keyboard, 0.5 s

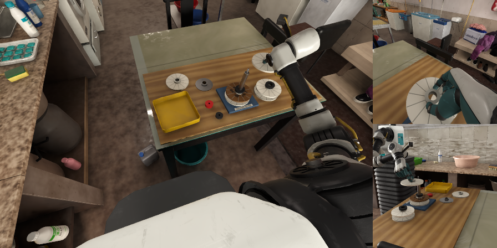R 369 450 604, -31 87 39, 79 1 62, 19, tips 15 23 124, 15 70 125, 7 45 63, -10 43 56, -22 42 51. Base. Camera 670, 0 86 51, 100 0 0

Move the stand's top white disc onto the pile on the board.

> d62 f82 s1 x15
